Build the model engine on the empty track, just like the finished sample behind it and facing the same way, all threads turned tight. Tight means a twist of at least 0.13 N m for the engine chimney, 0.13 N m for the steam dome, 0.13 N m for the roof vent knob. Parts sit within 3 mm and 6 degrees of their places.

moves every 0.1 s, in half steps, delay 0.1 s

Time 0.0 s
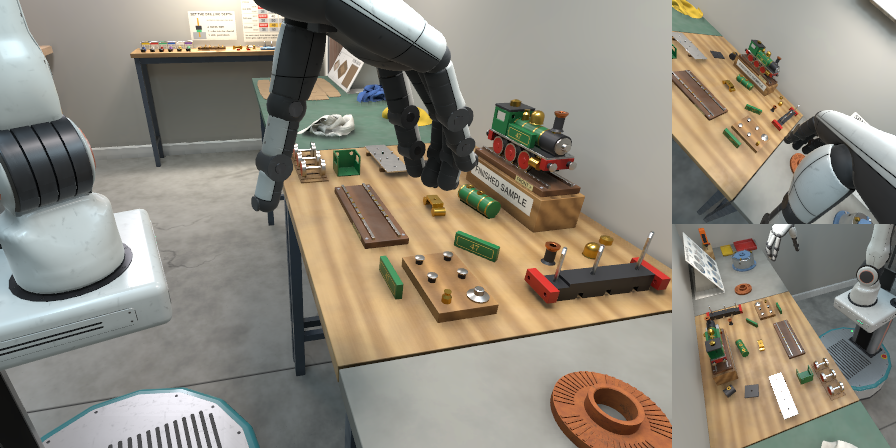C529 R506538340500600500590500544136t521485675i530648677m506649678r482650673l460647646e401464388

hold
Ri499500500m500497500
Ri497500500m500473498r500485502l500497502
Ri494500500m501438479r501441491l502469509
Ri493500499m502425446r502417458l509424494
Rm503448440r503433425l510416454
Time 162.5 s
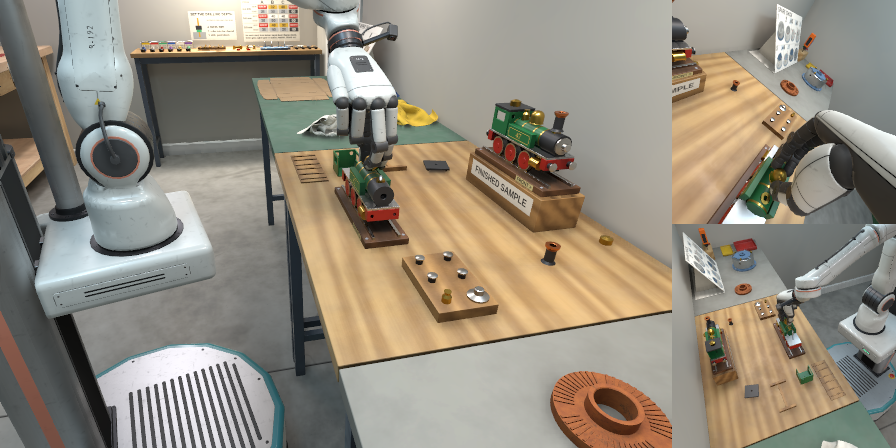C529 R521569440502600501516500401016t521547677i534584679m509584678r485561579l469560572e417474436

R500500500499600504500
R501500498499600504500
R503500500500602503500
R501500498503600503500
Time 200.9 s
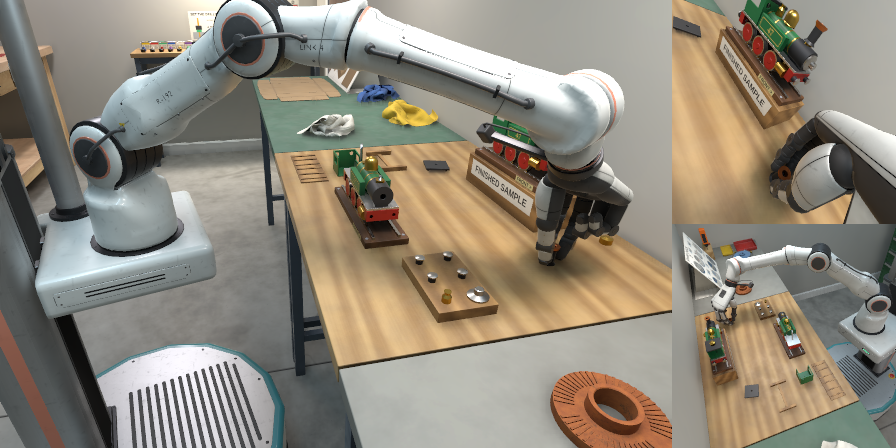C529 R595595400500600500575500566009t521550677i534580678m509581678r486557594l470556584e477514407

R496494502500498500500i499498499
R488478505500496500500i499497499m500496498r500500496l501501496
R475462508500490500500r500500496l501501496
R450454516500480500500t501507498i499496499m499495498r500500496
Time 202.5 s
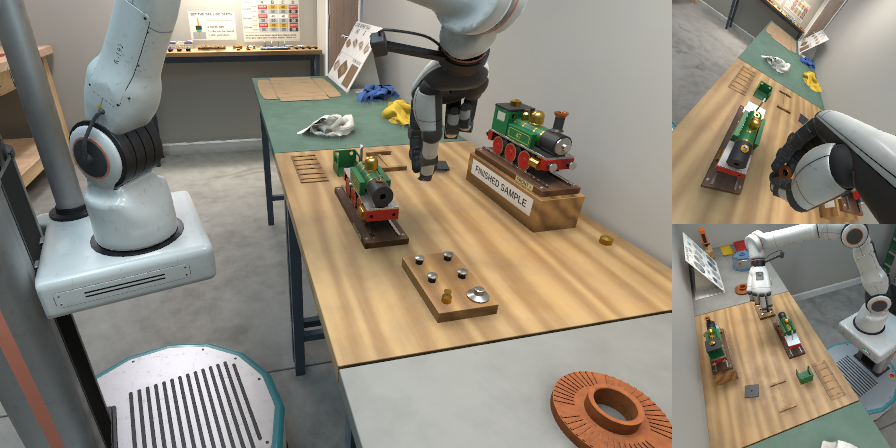C529 R537562420503600499499501600006t522552676i533580678m509580678r486561579l469559572e444483419

R420484527501466506500
R438506521501474506500
R462522515501484506500
R481520507501492506500
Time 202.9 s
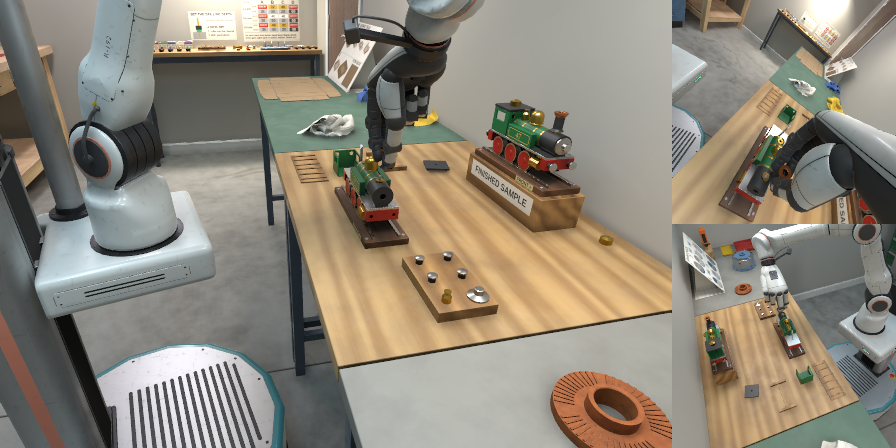C529 R525562424502600499480501598006t522552676i533580678m509580678r486561579l469559572e438480422

hold
hold
hold
R498500499503500500500
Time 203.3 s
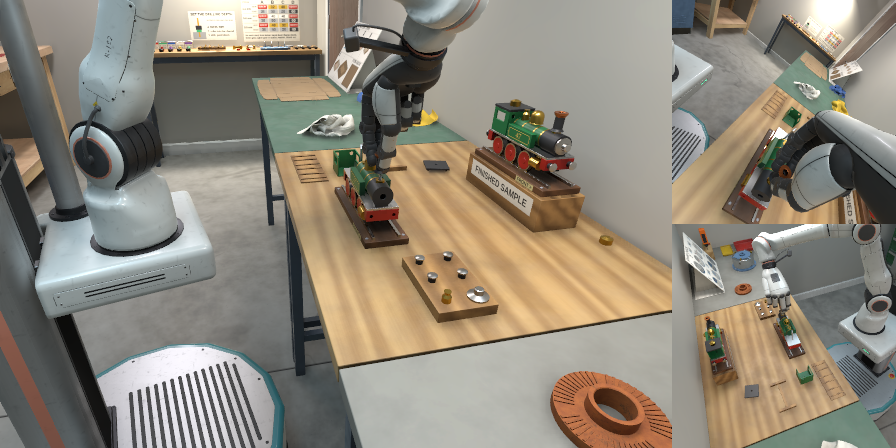C529 R523564424500600499478501598006t522552676i533580678m509580678r486561579l469559572e439480422

R498500499504500498500
R496498499504500498500
R497498500
R498500499503500497500
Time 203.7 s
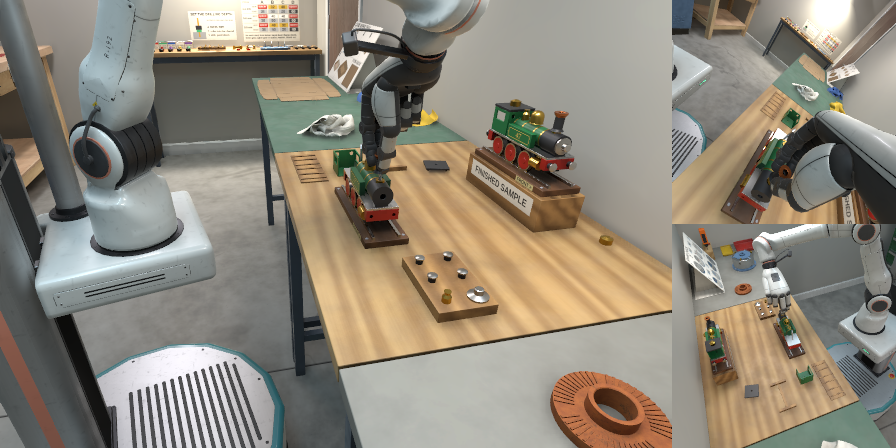C529 R523564424501600502478498598006t522552676i533580678m509580678r486561579l469559572e439480422

R498502499
R498506499501500498500
R499510502
R497512500
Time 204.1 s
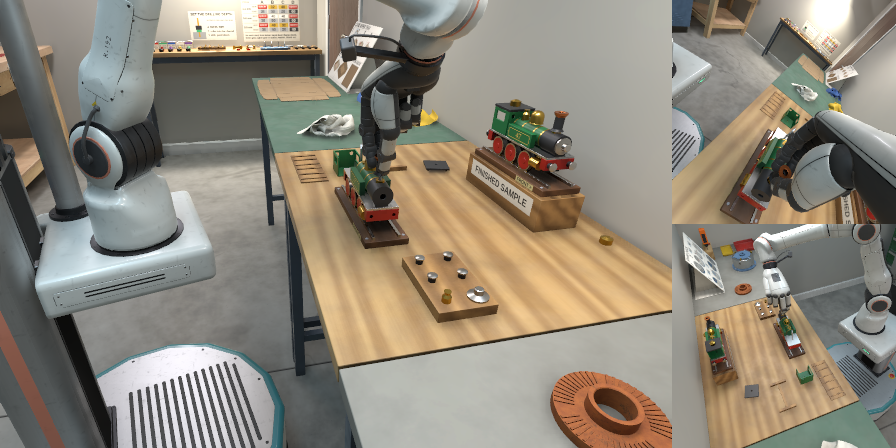C529 R524565424503600503478497598006t522552676i533580678m509580678r486561579l469559572e438480421

R497508500
R497504500
hold
hold
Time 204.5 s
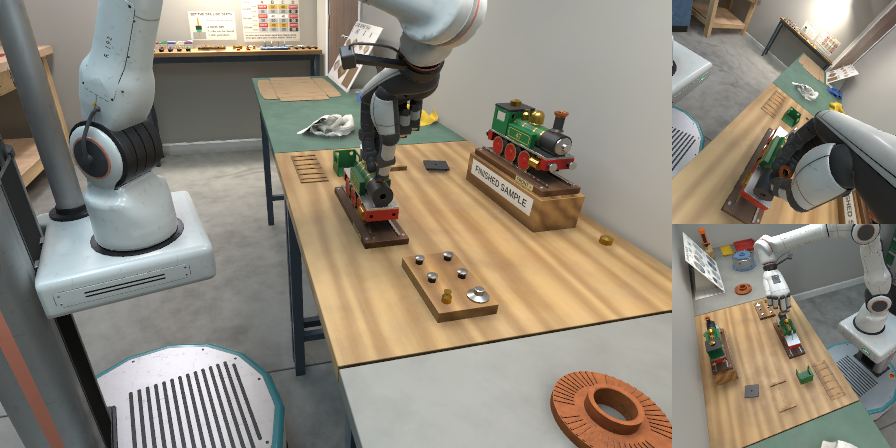C529 R523567424503600503478497598006t522552676i533579677m509580678r486561579l469559572e439480421

R497500500500520500500t500512497m500493497
R497500500500544503500t500513496i499495499
R496498502499564502500
R496498502499574502500t501513496
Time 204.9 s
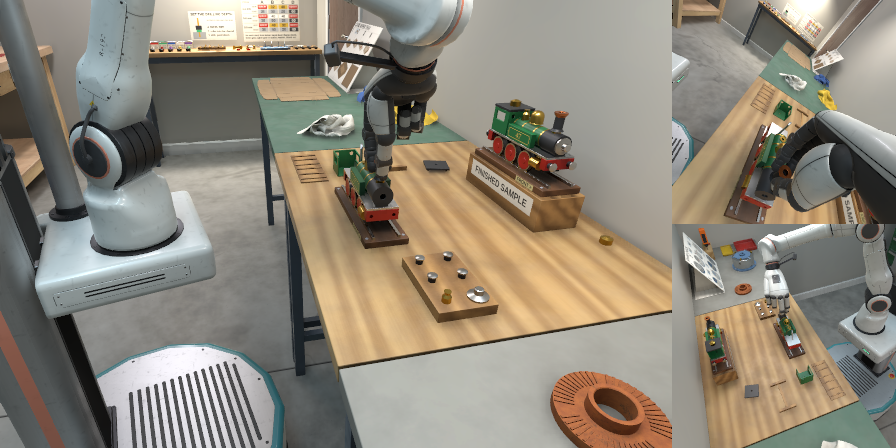C529 R523567424501600503500497600006t521552676i533579678m509580678r486561579l469559572e435479422

R496498502499576502500
R496498502497576500500
R496498502497574500500
R496498502498572499500
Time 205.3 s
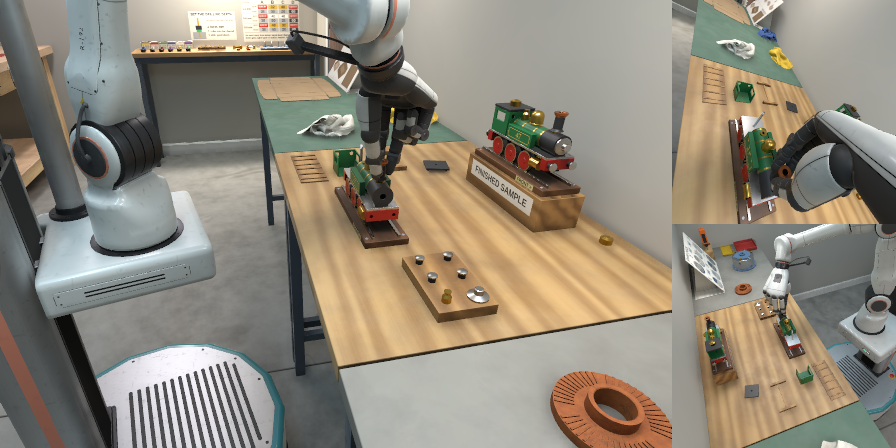C529 R523567424500600501554500584006t521552676i533579678m509580678r486561579l469559572e419475427

R496498502497564497500
R496498502497560497500
R496498502498554499500
R496498502498550499500
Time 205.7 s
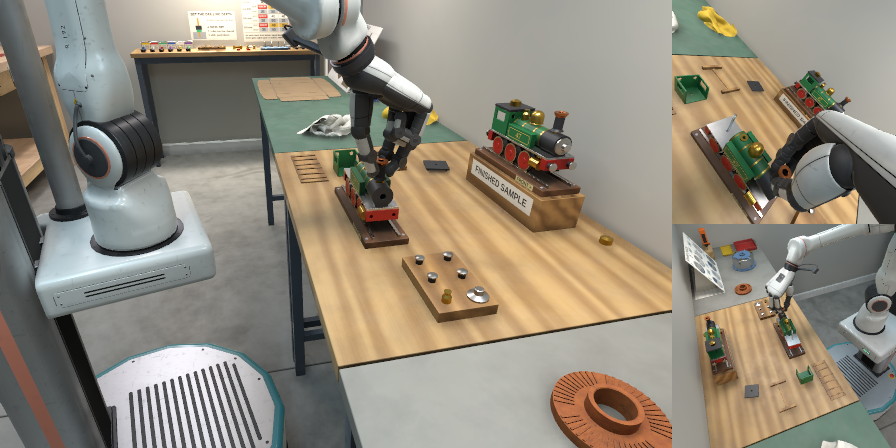C529 R523567425500600500589500545006t521552676i533579678m509580678r486561579l469559572e401474433

R496498502498544499500
R497498503498540499500
R497498503498538499500
R497498500498536499500
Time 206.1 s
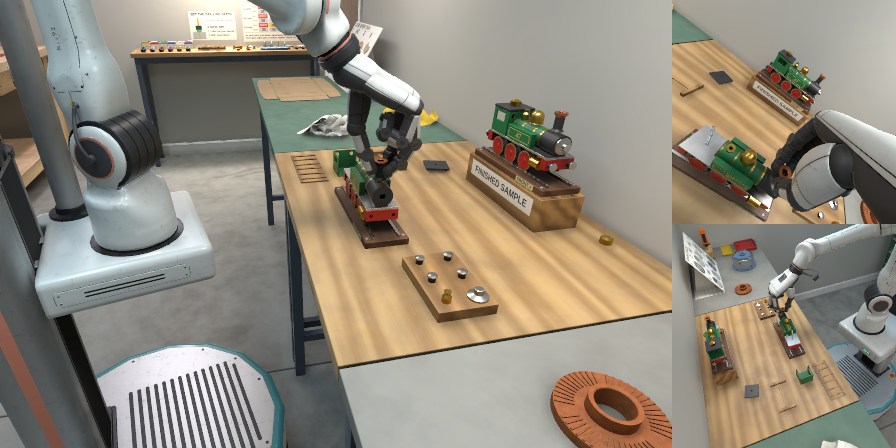C529 R523567425500600500598500519006t521552676i533579678m509580678r486561579l469559572e395474434

R499498502498532499500
R497498503497532500500
R499498502499532502500
R499500502500532500500
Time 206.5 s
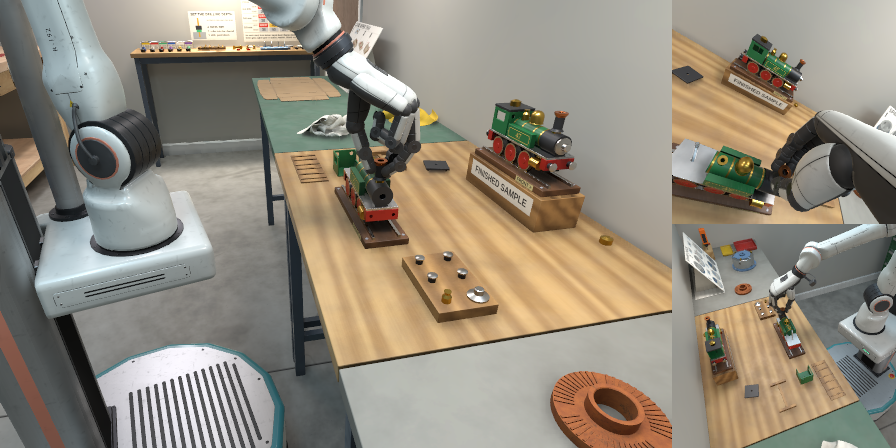C529 R523567425500600500600500493006t521553676i533580678m509581678r486561579l469559572e391475434

R499498502500532500500
R497498503497534500500
R499500502499538502500t502512497i499494498m499491496
R499500502499540502500
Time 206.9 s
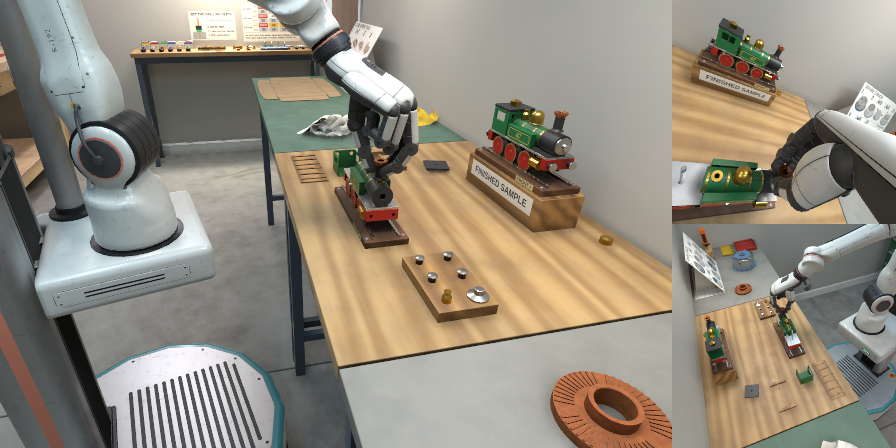C529 R523567425501600500595499469006t521553676i534580678m509581678r486561579l469559572e390475432

R500498503499548502500
R500498503499556502500
R500500503499568502500
R502498501499578502500
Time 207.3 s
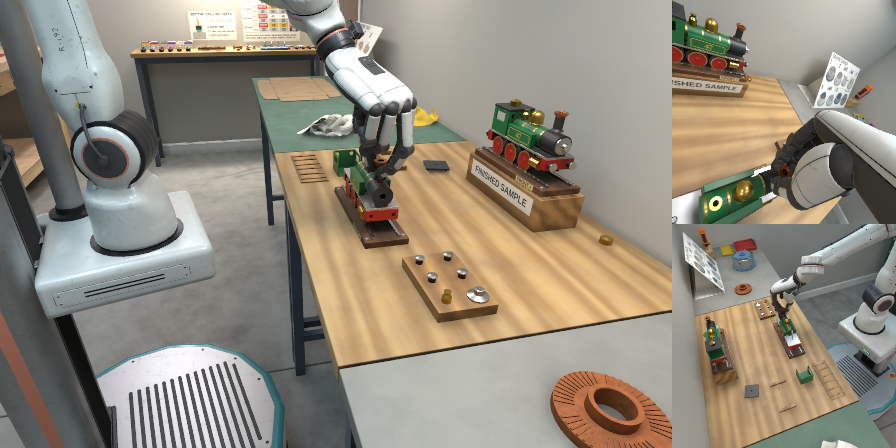C529 R523567425501600500576500435005t522553677i534580678m508580678r486561579l469559572e394474430

R503498503499586502500
R503500503499592502500
R503498500499596502500
R503498500500598503500
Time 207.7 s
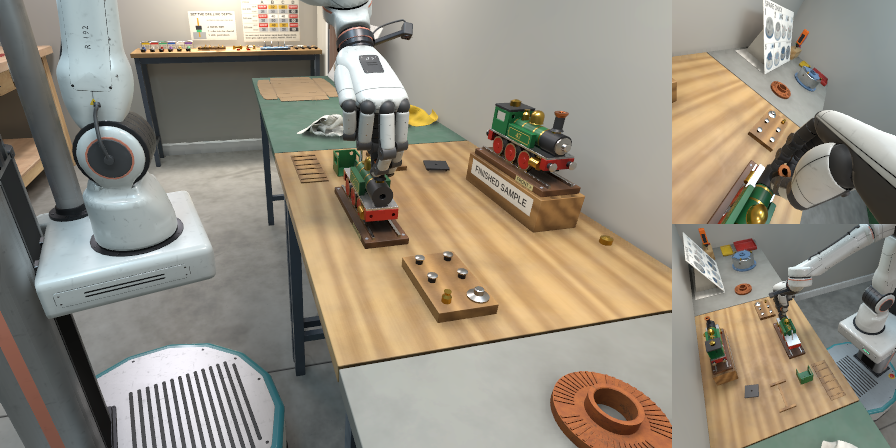C529 R523566425502600500511500401005t522553677i534580678m508580678r486561579l469559572e417474434

R503500500500600503500
R503500500500600503500
R503500500500600503500
R503498497500598503500
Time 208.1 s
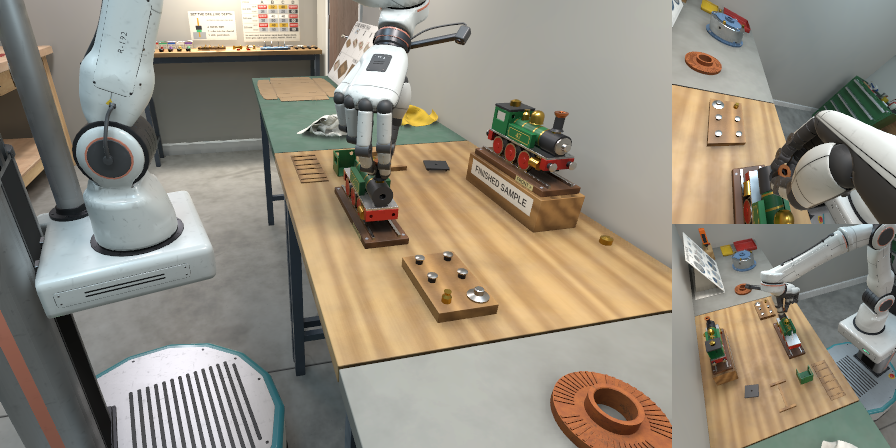C529 R524567425501600499448500415005t522553677i534580678m508579678r486561579l469559572e435479438

R503500497502600501500
R501500496502598501500
R500498497502586501500
R500498497503566500500
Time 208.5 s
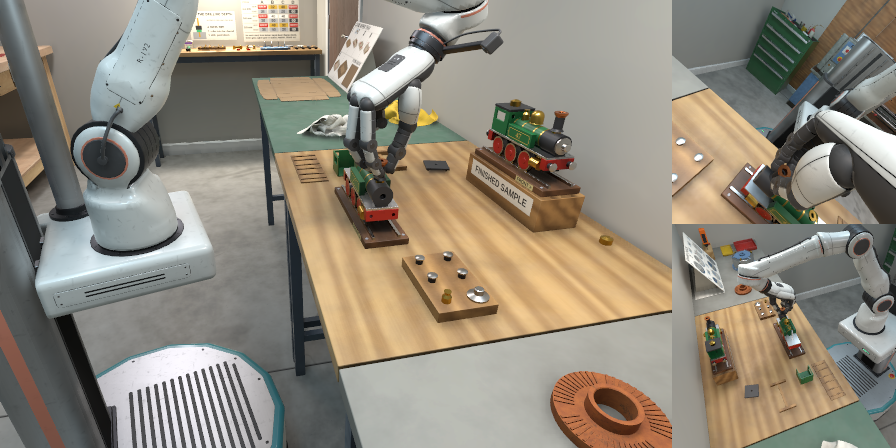C529 R524567425500600499402500478005t522553677i534580678m508579678r486561579l469559572e454488434

R498498499503538500500
R498498499
hold
hold
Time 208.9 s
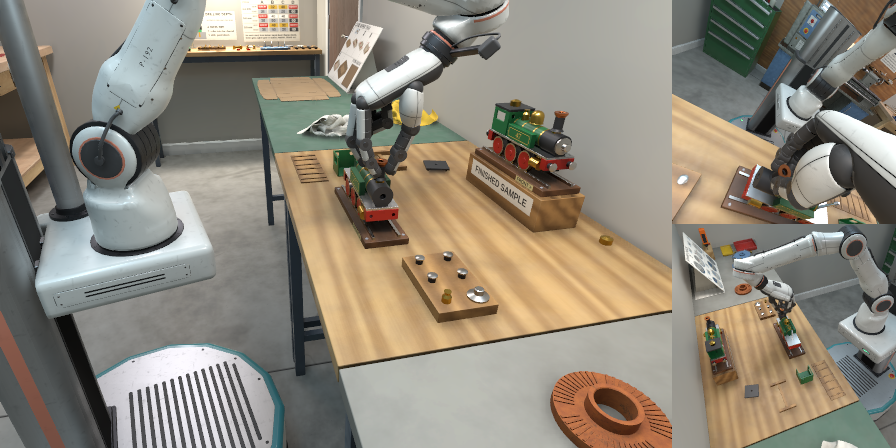C529 R524567425500600500400500495005t522553677i534580678m508579678r486561579l469559572e455489432

hold
hold
R498500499
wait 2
Rt501506498i499496498m500497498
Rt500501500i500499500m500499500
Rt500499500i500501500m500501500
Rt500498500i500502500m500501500
Rt500498500i500502500m500502500
Rt500497500i500503500m500503500
R498498499t500493500i499509500m500509500r500498505l501498505
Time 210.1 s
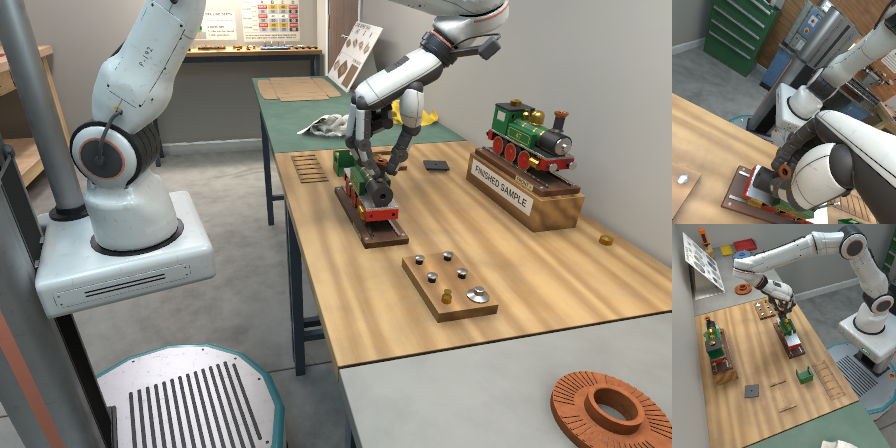C529 R524567425500600500400500495010t522550677i534582678m508582678r486561579l469559572e455489432

Rt500492500m500511500l500498505
Rm501507500r500496506l501498508
Rm501501500r500498507l501499506
Rr500499506l500500504
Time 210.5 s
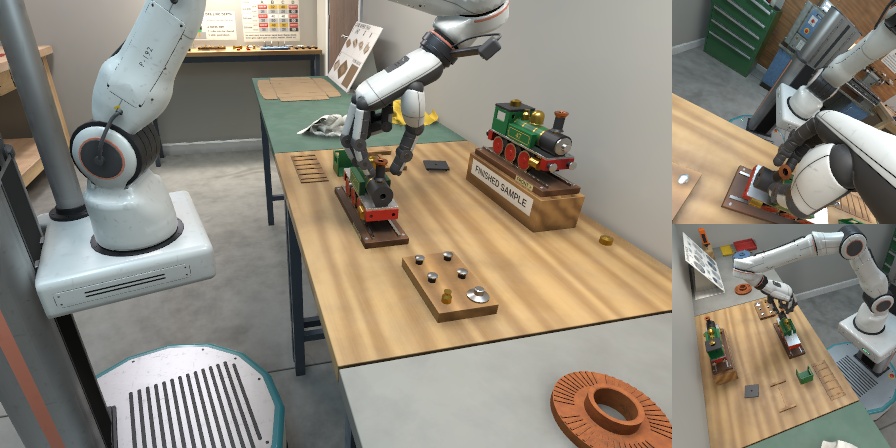C529 R524567425500600500400500495028t521542677i533591678m509592678r486558585l469557578e455489432

Rm500499500r500501505l500500502
R497498500500486500500r500500503l500500502
R497498500500460500500r500500503
R499500502500432500500
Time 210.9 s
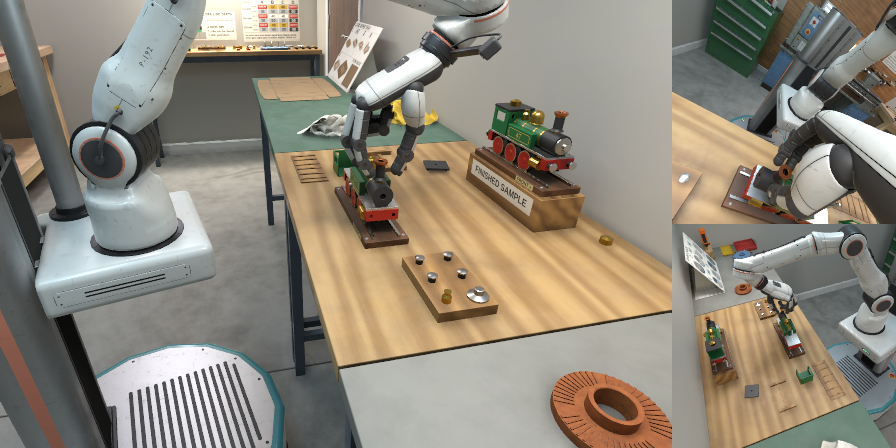C529 R524567424500600500400500491028t521542677i533591678m509591678r486557592l469556583e455488432

R497498503500412500500l501499501
R497498503498402499500
R496498502498398499500
R496498502498398499500
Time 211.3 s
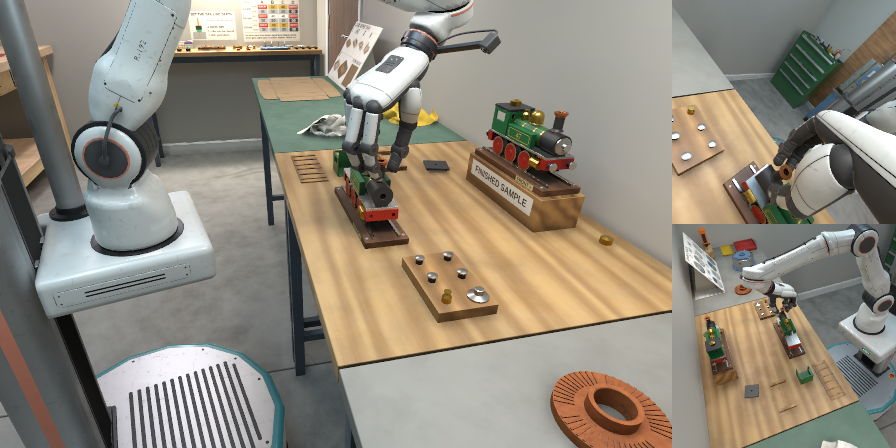C529 R525567425500600500424500435028t521542677i533591678m509591678r486557594l470556584e446483437

R495496503498400499500
R494496501500400500500
R494498501501400498500
R494498501500404497500
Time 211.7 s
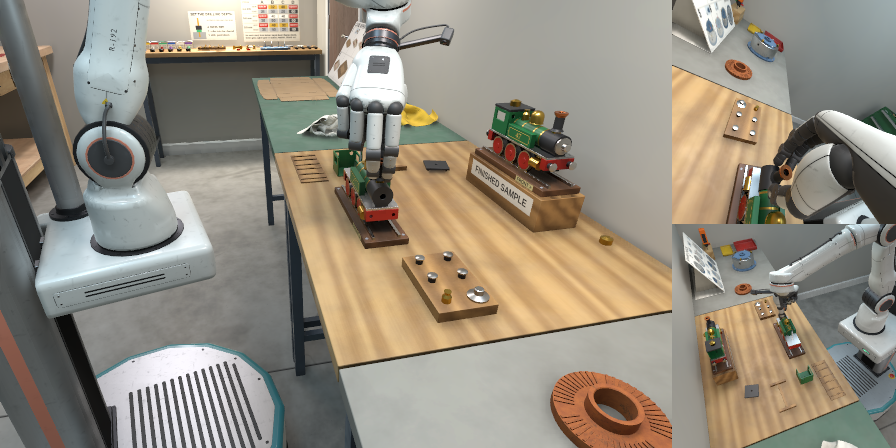C529 R524567425499600500501500400028t521542677i533591678m509591678r486557594l470555584e420475435

R494496501500404497500
R496498499500410497500
R494498498503414497500
R494498498503424497500
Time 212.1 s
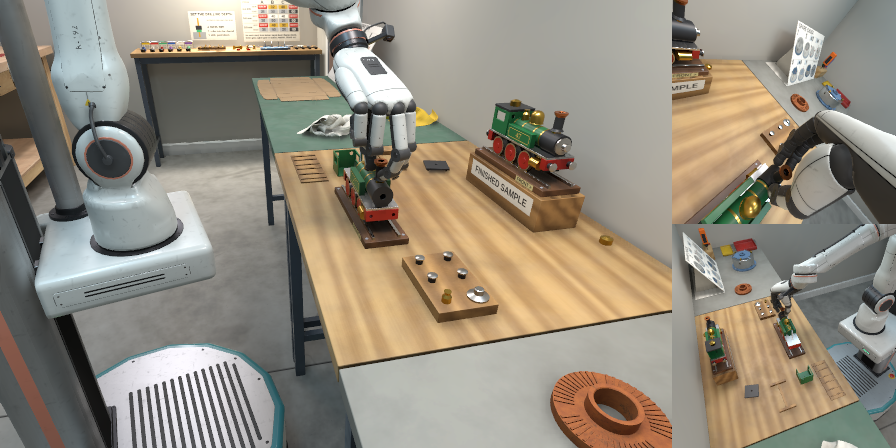C529 R523567425499600499560500420028t521542677i533591678m509591678r486557594l470555584e403474431

R497496497501436496500
R500498497501446496500
R498498496501458498500
R498498496501462498500
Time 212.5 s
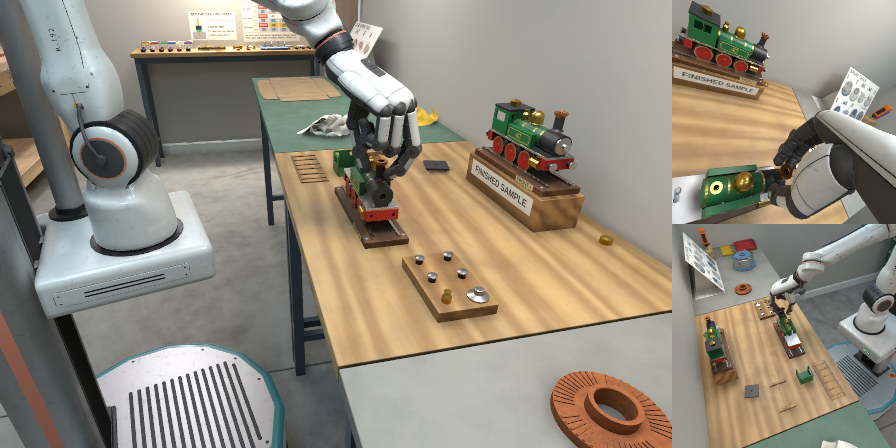C529 R523567425500600499593500464028t521542677i533591678m509591678r486557594l470555584e391475432

R500498497501466498500
R500498497501468498500
R500498497503468500500
R500498497503468500500
